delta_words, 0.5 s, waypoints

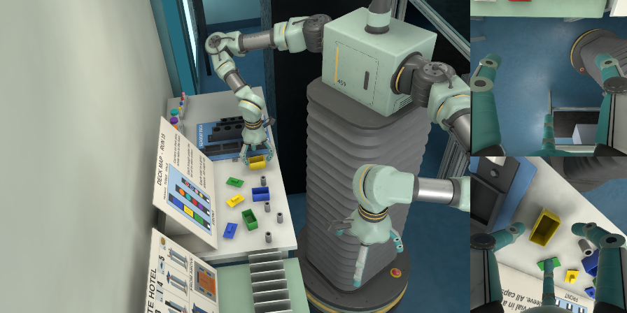R -34 1069 1161, 0 100 0, 17 0 -99, 78, tips 0 -48 147, 40 24 147, -40 23 146. L 218 866 570, 0 100 0, -58 0 82, 142, tips 0 82 147, 71 -41 147, -71 -41 147. Base. Camera 1136, -7 67 74, 99 11 0

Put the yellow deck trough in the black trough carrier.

R right 1 down 33 away 2 tipaway 0t500500500i500500499m500500500 L right 0 B500500500
